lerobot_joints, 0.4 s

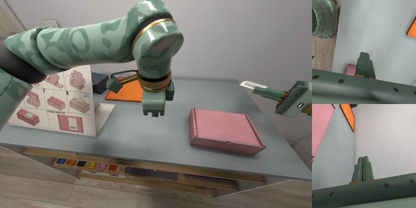R joints 3 100 -7 103 10 46 -39, 555 -359 166, 63 77 -11, 7 9 99, 0. L joints 117 17 -80 113 -125 123 -34, 432 19 158, 14 0 -99, 99 3 14, 0. Torso joints 192. Base. Head 3 44. Camera 216 4 407, 71 4 -70, 6 -100 0
{"right_j1.pos": 3.2, "right_j2.pos": 100.3, "right_j3.pos": -7.5, "right_j4.pos": 103.4, "right_j5.pos": 10.2, "right_j6.pos": 46.1, "right_j7.pos": -38.7, "right_grip.pos": 0, "left_j1.pos": 117.2, "left_j2.pos": 16.9, "left_j3.pos": -79.8, "left_j4.pos": 113.0, "left_j5.pos": -124.7, "left_j6.pos": 122.6, "left_j7.pos": -33.9, "left_grip.pos": 0, "t1.pos": 192.2, "forward.pos": 0.0, "left.pos": 0.0, "turn_left.pos": 0.0, "pan.pos": 3.3, "tilt.pos": 44.4}

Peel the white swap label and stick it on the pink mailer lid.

{"right_j1.pos": 2.8, "right_j2.pos": 100.3, "right_j3.pos": -7.0, "right_j4.pos": 103.4, "right_j5.pos": 10.2, "right_j6.pos": 45.9, "right_j7.pos": -38.6, "right_grip.pos": 0, "left_j1.pos": 117.1, "left_j2.pos": 17.1, "left_j3.pos": -79.7, "left_j4.pos": 113.1, "left_j5.pos": -124.7, "left_j6.pos": 122.5, "left_j7.pos": -33.9, "left_grip.pos": 0, "t1.pos": 192.2, "forward.pos": -20.6, "left.pos": -60.8, "turn_left.pos": -5.8, "pan.pos": 3.3, "tilt.pos": 44.4}
